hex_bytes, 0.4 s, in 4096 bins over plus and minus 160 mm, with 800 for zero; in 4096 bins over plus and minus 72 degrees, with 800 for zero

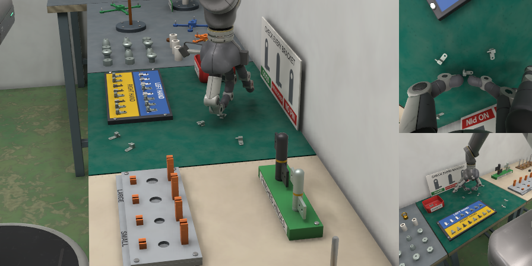R 43 639 1462, 2 100 5, 39 -5 92, 8, tips 0 -17 157, 30 125 157, 0 15 160, -30 117 163. Camera 1446, -1 43 90, 100 2 0

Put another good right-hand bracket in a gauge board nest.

8018018AC8007F1805FFF80083E7FF8008008008007CB8018008277E4
